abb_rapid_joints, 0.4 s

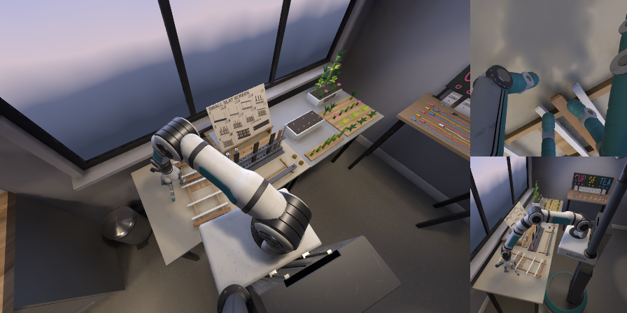R joints -31 71 78 0 31 120, 567 303 50, 0 0 -100, 2 -100 0, 50, tips 0 -33 147, 112 -36 130, 20 27 147, -20 27 147, -112 -36 130. Torso joints 861. Base. Camera 8 161 1015, 50 -23 -83, -41 -91 0
MoveAbsJ [-30.8,70.6,78.3,-0.1,31.1,119.7], vmax, fine, tool0;
g_MoveTo 50.4;
Set_thumb [0.0,-33.1,146.9];
Set_index [111.5,-36.3,130.4];
Set_middle [19.7,27.0,147.0];
Set_ring [-19.8,26.6,146.8];
Set_little [-111.9,-36.3,130.1];
Set_torso [861.5];
Set_base [0.0,0.0,0.0];

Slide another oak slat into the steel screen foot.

MoveAbsJ [-30.9,73.1,76.5,-0.1,30.5,119.7], vmax, fine, tool0;
g_MoveTo 50.9;
Set_thumb [0.0,-33.3,146.9];
Set_index [113.2,-36.8,128.6];
Set_middle [20.0,27.2,147.1];
Set_ring [-19.6,26.4,146.7];
Set_little [-113.8,-36.9,128.2];
Set_base [-0.1,0.0,0.0];
